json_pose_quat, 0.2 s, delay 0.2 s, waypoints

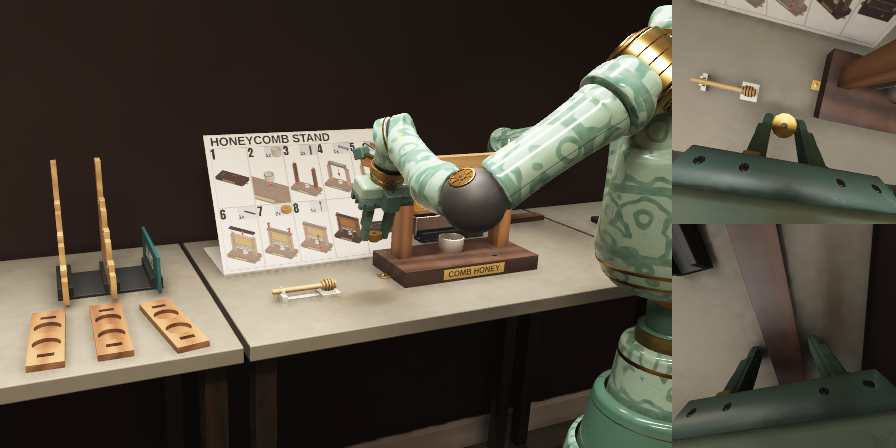R 540 -420 14, 0 0 -100, 88 -48 0, 65. L 506 246 133, 29 -17 -94, -51 -86 0, 31. Base. Camera -179 1292 509, 57 -77 -28, -80 -60 2
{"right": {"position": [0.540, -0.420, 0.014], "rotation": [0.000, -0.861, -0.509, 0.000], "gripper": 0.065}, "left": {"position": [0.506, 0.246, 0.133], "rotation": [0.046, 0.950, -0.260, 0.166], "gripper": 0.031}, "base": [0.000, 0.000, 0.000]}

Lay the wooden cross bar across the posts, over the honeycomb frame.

{"right": {"rotation": [-0.001, -0.865, -0.502, 0.000], "gripper": 0.027}, "left": {"position": [0.506, 0.246, 0.134], "rotation": [0.042, 0.951, -0.258, 0.167], "gripper": 0.021}}
